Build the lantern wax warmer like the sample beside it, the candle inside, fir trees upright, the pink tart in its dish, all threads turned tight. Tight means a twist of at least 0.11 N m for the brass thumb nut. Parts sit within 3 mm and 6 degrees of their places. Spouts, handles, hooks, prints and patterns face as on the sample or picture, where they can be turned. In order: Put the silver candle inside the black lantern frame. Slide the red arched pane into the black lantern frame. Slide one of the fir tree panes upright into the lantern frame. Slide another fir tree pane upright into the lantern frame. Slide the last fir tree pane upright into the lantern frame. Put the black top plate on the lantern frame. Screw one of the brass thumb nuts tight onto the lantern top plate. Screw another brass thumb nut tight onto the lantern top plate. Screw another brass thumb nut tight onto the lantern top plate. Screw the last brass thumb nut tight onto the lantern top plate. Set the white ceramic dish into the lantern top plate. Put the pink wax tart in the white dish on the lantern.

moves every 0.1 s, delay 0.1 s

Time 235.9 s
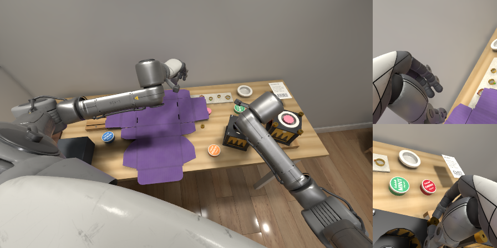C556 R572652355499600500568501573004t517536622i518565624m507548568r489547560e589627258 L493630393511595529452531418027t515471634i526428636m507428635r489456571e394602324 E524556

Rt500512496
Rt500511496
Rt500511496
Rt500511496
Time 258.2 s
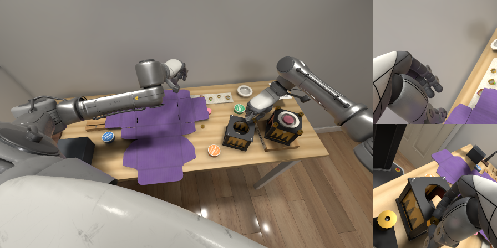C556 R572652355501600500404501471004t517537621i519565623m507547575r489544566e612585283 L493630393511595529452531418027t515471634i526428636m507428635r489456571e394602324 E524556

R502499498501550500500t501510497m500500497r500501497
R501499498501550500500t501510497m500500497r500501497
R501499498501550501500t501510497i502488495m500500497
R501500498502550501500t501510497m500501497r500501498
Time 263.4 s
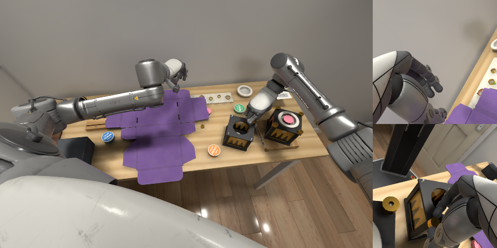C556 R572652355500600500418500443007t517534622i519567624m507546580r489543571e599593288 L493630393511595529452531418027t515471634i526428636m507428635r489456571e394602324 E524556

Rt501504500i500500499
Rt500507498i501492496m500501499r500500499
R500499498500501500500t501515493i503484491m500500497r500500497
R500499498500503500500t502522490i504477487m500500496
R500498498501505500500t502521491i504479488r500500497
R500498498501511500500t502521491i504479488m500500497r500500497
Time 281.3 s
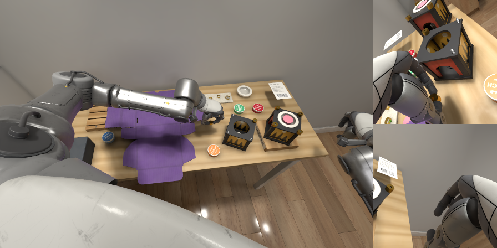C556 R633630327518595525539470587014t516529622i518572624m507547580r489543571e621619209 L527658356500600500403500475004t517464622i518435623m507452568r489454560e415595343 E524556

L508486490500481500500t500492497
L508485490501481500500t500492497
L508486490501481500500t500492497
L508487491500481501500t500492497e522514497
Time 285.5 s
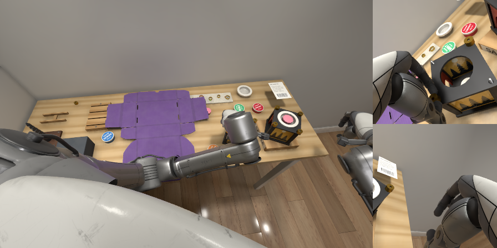C556 R633630328518595525539470587014t516529622i518572624m507547580r489543571e621619210 L542652342497600502485501401004t517464622i519435623m507452568r489454560e463639294 E524556

L497499500499504499500t500489496i502511495
L496499501498511497500t500489496
L496499502499524497500t500488496e468496523
L497499501500539499500t499488496e452487541
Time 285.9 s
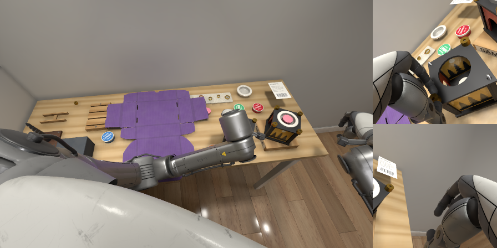C556 R633630328518595525539470587014t516529622i518572624m507547580r489543571e620619210 L542652343499600500473500404004t517464622i519435623m507452568r489454560e460639295 E524556

L497499501500547500500t499488496
L497499502499549499500t500488496
L498499502499550499500t500488496
L498499502499550499500t500488496
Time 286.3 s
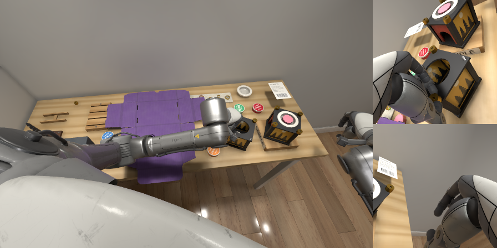C556 R633630328518595525539469587014t516529622i518572624m507547580r489543571e621619210 L542652343499600500417500444004t517464622i520436623m507452568r489454560e442632312 E524556

L499499502499549499500t500488496
L499499502499549499500t500488496
L499498502499549499500t500488496
L500498502500549500500t500488496e514458539
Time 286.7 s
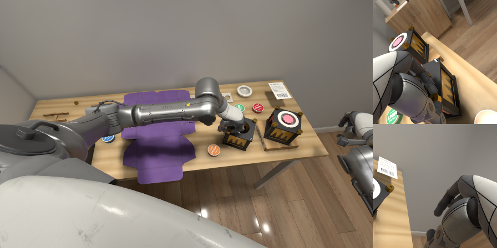C556 R633630328518595525539469587014t516529622i518572624m507547580r489543571e621619210 L542652342500600500401500516004t517464622i520436623m507452568r489454560e433615333 E524556

L500498501500549500500t500488496
L500498501499549500500t500488496
L501498501499549500500t500488496
L501498500499550500500t500488496
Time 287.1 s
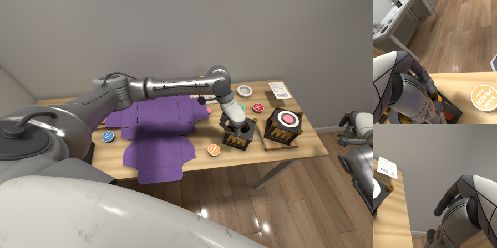C556 R633630327518595525539469587014t516529622i518572624m507547580r489543571e621618209 L542652342500600501445499584004t517464622i520435623m507452568r489454560e446596348 E524556

L501498500500550500500t500488496
L501498499500550500500t500488496
R499499499 L501498499500543501500t500488496
L501498499500533501500t500488496
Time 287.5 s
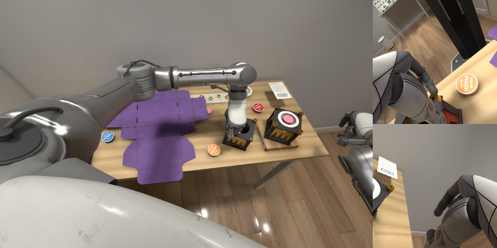C556 R633630327518595525539470587014t516529622i518572624m507547580r489543571e621618209 L542652342501600500506500600004t517464622i520435623m507452568r489454560e461591350 E524556

L501498499500521501500t500488496
Lt500489496
Lt500489496
Lt500489496
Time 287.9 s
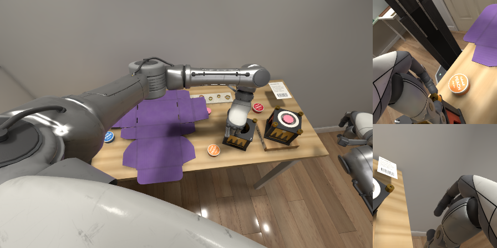C556 R633630327518595525539470587014t516529622i518572624m507547580r489543571e621618209 L542652342500600500531500595004t517463622i520435624m507452568r489454560e470588349 E524556

L499499499t500489496
Lt500489496
Lt500488496
Lt500488496
Lt500488496
L499499499t500488496
Lt500488496
Lt500488496
Lt500488496
Lt500493498i500507497
L500499499t500499500i500501500
L501498499500497500500t500501500i500499500
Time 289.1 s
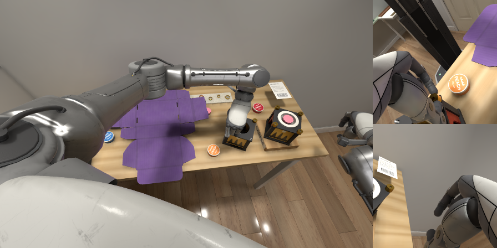C556 R633630327518595525539470587014t516529622i518572624m507547580r489543571e621618209 L542652342500600500531500595004t517464622i519435623m507452568r489454560e470588349 E524556

L501497499500491500500
L501496499500481499500t500501500i500499500
L500496500501467499500
L498497500500456500500t500504499i500497499
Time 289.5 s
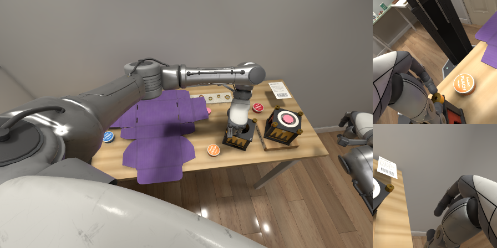C556 R633630327518595525539470587014t516529622i518572624m507547580r489543571e620618209 L543651342500600500510500600007t517466623i519433624m507452568r489454560e467589349 E524556

L497498500499451500500
L497499500500450499500m500501504r500501503
L498499500500451499500t500501500i499498500m500501506r500502506
L498499500500451499500m500500506r500502508
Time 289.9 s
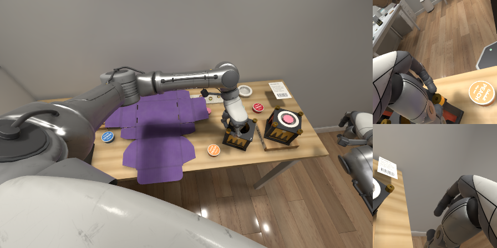C556 R633630327518595525539469587014t516529622i518572624m507547580r489543571e621618209 L542650342499600500441499581012t516469622i519430623m507452570r489454561e448596348 E524556

L498499500500451499500m500500507r500502507
L498500499500451499500m500500506r500501505
L498500498501451499500m500501505e484539466
L499499498501451499500r500500502
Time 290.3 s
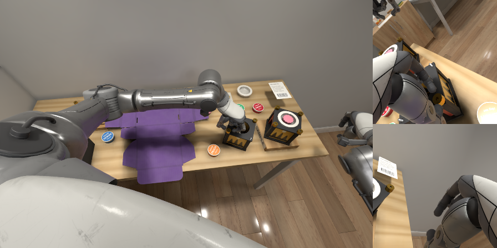C556 R633630327518595525539470587014t516529622i518572624m507547580r489543571e621618209 L542650343499600499402499519012t516469622i518429623m507453578r489457570e433605341 E524556

L499499498501451499500
L499500498501451500500
L499501499502451500500
L499501499502454500500
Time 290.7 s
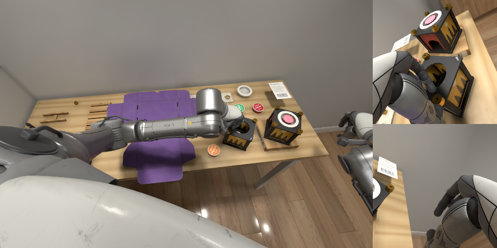C556 R633630327518595525539470587014t516529622i518572624m507547580r489543571e621619209 L542650343501600499420500440012t516469622i518429623m507453580r489457571e438628319 E524556

L499502498501462501500
L499503498501474501500
L499502499501487501500
hold
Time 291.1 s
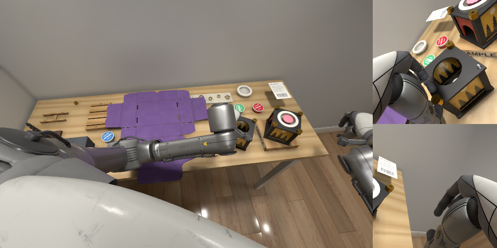C556 R633630328518595525539470587014t516529622i518572624m507547580r489543571e620619210 L542651343501600499450500413012t516469622i518429623m507453580r489457571e448634309 E524556

hold
hold
hold
L499500498
Lt501496500i500504500
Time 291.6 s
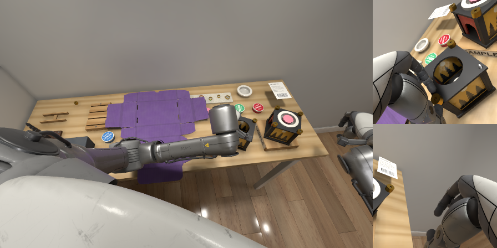C556 R633630328518595525539470587014t516529622i518572624m507547580r489543571e621619209 L542651343500600500450500413012t516469622i518429623m507453580r489457571e448634309 E524556

hold
L498499499500501500500t501496500i500504500
Lt500496500i500504500
L499499500500502500500t501496500i500500501
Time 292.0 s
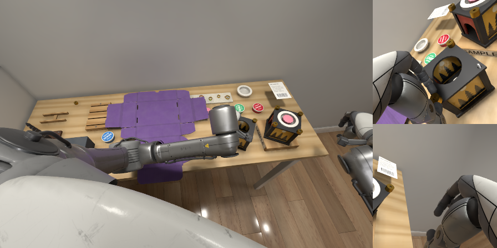C556 R633630328518595525539470587014t516529622i518572624m507547580r489543571e621619210 L542651342500600500450500414006t517465622i518432624m507453580r489457571e448634308 E524556

L499499500500504500500t501496500
L499499500500507500500t500497499i501504498r500500499
L499500500500515500500t500493497i501509496m500500497r500500497
L499500500500524499500t501489496i502512494
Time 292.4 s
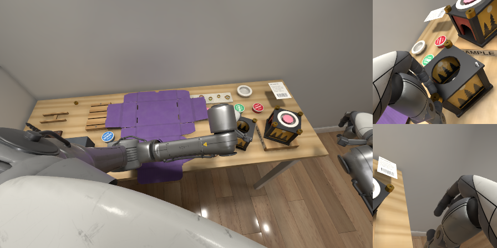C556 R633630328518595525539469587014t516529622i518572624m507547580r489543571e621619210 L542651343500600500444500417005t517464622i518432624m507453580r489457571e447634310 E524556

L499500500500537499500t501489496m500500496r500500497
L499499500500548500500t501489497i502510496m500500497r500500497
L499499500499553500500t501489497m500500497r500500497
L500499500499554499500t501489497m500500497r500500497
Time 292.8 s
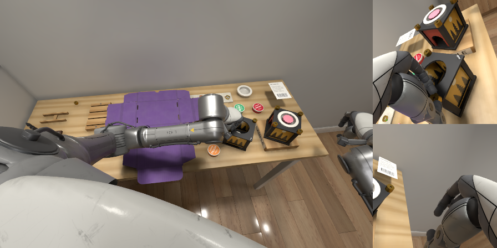C556 R633630328518595525539469587014t516529622i518572624m507547580r489543571e621619210 L542652342499600501406499466003t518463622i519435623m507453575r489457567e433620328 E524556

L500499500499554499500t501489496m500500497r500499497
L500499500498553500500t501489496m500500497r500499497
L500499500498553500500t501489496m500500497r500499497e526457535
L500498500499554500500t501489497m500500497
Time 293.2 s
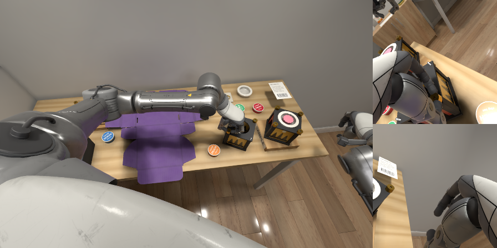C556 R633630327518595525539469587014t516529622i518572624m507547580r489543571e621619209 L542652342499600501407499536003t517463621i519435623m507453572r489456563e434603343 E524556

L500498499499554500500
L501499499499554500500t501489497m500499498r500499499
L501499499499554501500
L500499498499552501500
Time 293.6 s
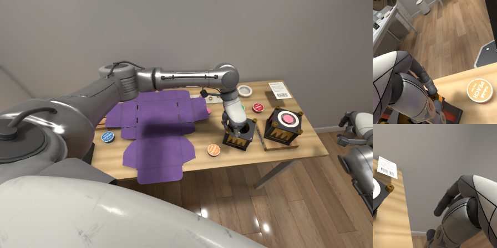C556 R633630327518595525539470587014t516529622i518572624m507547580r489543571e621619209 L542652343501600501462499592003t518463622i519435623m507453569r489455561e451591351 E524556

L500498498499544501500t501489496m500499500r499499499
L500499498500533501500
L499499498500519501500
hold
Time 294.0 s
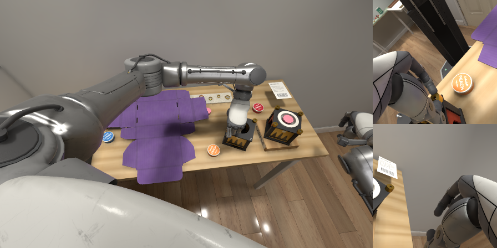C556 R633630327518595525539470587014t516529622i518572624m507547580r489543571e620618209 L542651342501600500529500596003t518463622i519435623m507452568r489454560e470586350 E524556

hold
Lt501492497i501507497
L499499498501498500500t500497499i500503499
L499498499501493500500t500501500i500499500
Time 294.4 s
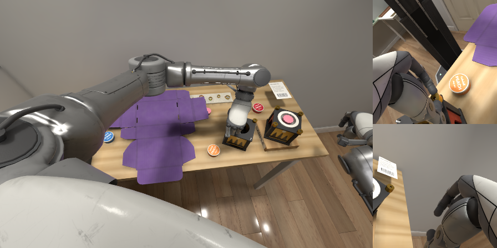C556 R633630327518595525539470587014t516529622i518572624m507547580r489543571e621618209 L542651342500600499531500595003t518463622i519435623m507451568r488454560e470586350 E524556

L500497499500485500500
L500496499500471500500i500499500
L498497500500458500500t500501500i500499500
L497498500500452499500t500503500i500497500
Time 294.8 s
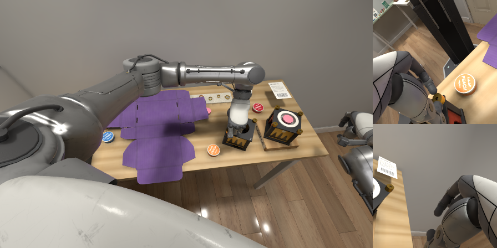C556 R633630327518595525539470587014t516529622i518572624m507547580r489543571e620618209 L542650342500600500507500600006t517464622i519433623m507451568r488454560e464587351 E524556

L497499500500451499500t500504500e453512497
L498499500500451499500i499498500m500501504r500502504
L498499500500451499500i499499500m500502508r500501506
L498499499500451499500t500501500i499499500m500502508r501501506
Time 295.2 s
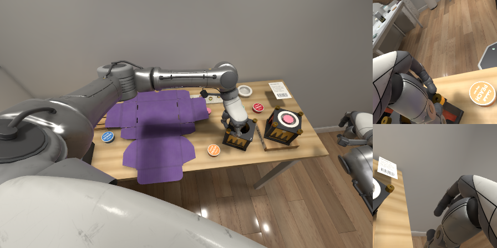C556 R633630327518595525539470587014t516529622i518572624m507547580r489543571e621619209 L542650343499600501431499572010t517468622i518430623m507452570r488455562e440594349 E524556

L498499498500451498500t500501500m500500507r501501506e470531476
L499500498501451498500m500499505r501501505
L499500498501451499500r500501504
L499499498501451499500e504548460
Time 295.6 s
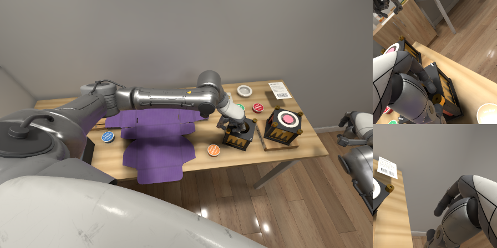C556 R633630327518595525539470587014t516529622i518572624m507547580r489543571e621619209 L542650343499600500401499516011t517469622i518429624m507453578r489456569e431605341 E524556

L499500498501451500500
L499501499501450500500
L499501499502452500500
L499502498502460500500
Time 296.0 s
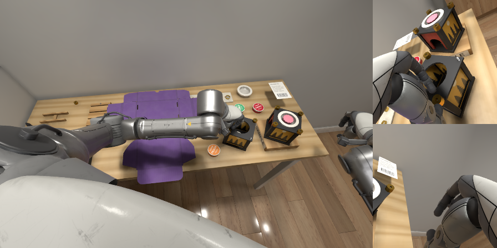C556 R633630327518595525539470587014t516529622i518572624m507547580r489543571e621618209 L542650343500600499422500437012t517469622i518429624m507453580r489456571e440627319 E524556

L499503498501470501500
L499502499501483501500
hold
L498500499
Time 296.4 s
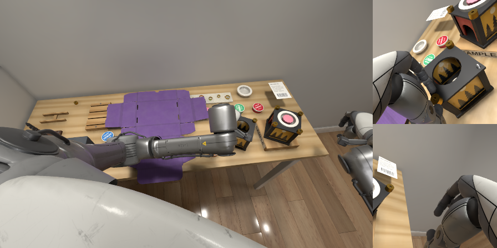C556 R633630328518595525539470587014t516529622i518572624m507547580r489543571e621618210 L542651343501600500449500414012t517469622i518429624m507453580r489456571e446632312 E524556

hold
hold
hold
Lt500497500i500503500
L499500500t501496500i501505500
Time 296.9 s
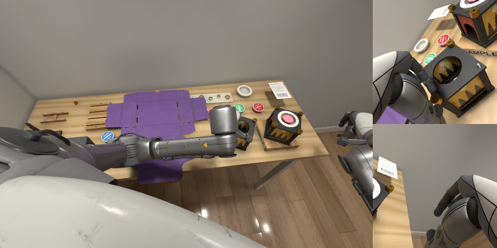C556 R633630328518595525539470587014t516529622i518572624m507547580r489543571e621618210 L542651342500600500450500413012t517469622i518429624m507453580r489456571e447632312 E524556

hold
Lt501496500i501505500
L499499499500501500500t501496501i499500500
L499499499500502500500t500501500i500501499
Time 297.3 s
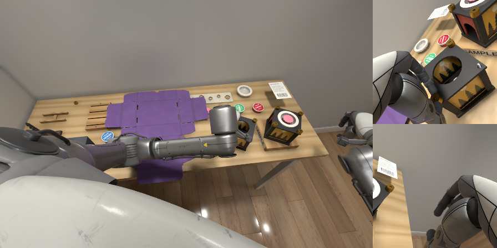C556 R633630328518595525539470587014t516529622i518572624m507547580r489543571e621618209 L542651342500600500449500414005t517464622i518433624m507453580r489456571e447632312 E524556

L499499499500504500500t500497499i501505498m500500499
L499500499500507500500t500493497i502510496m500500496r500500497
L499500499500515500500t501489496i502513494
L498499499500524500500t501490497i502512495m500500497r500500497e478485521
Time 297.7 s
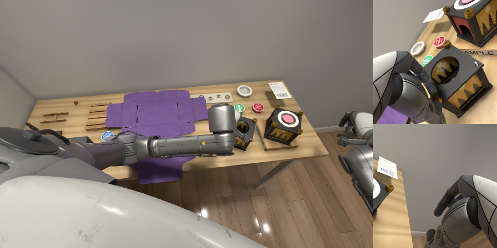C556 R633630327518595525539470587014t516529622i518572624m507547580r489543571e621618209 L542651342499600500442500419004t517464622i519434624m507453577r489456569e445631313 E524556

L499499500500537500500t501490497m500500497r500500497
L499499500499548500500t501490497m500500497r500500497
L499499500499553499500t501489496m500500497r500500497
L499499500499554499500t501489496m500500497r500499497
